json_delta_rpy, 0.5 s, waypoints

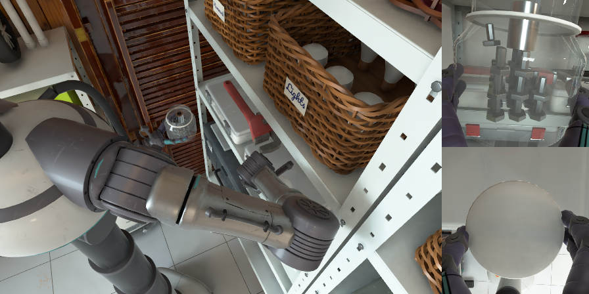R 284 -347 100, 37 -30 -88, -63 -78 0, 70, tips 0 -42 97, 8 39 97, -8 39 97. L 368 -23 127, 68 -68 26, -70 -71 0, 82, tips 0 47 96, 8 -45 97, -8 -46 96. Camera -135 -371 801, 56 24 -79, 36 -93 -3

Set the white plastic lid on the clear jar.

{"right": {"position": {"x": 26.7, "y": 88.2, "z": 43.6}, "rotation": {"roll": 0.4, "pitch": 2.1, "yaw": 16.7}, "grip": 0.66, "thumb": {"thumb_x": 0.0, "thumb_y": 18.9, "thumb_z": 0.7}, "index": {"index_x": 0.0, "index_y": -12.8, "index_z": 0.7}, "middle": {"middle_x": 0.0, "middle_y": -17.9, "middle_z": 0.5}}, "left": {"position": {"x": -0.3, "y": 0.9, "z": -0.1}, "rotation": {"roll": -0.1, "pitch": 0.4, "yaw": 0.4}, "grip": 0.80, "thumb": {"thumb_x": 0.0, "thumb_y": -35.0, "thumb_z": 2.0}, "index": {"index_x": 0.0, "index_y": 37.0, "index_z": -1.0}, "middle": {"middle_x": 0.0, "middle_y": 31.6, "middle_z": 1.4}}}
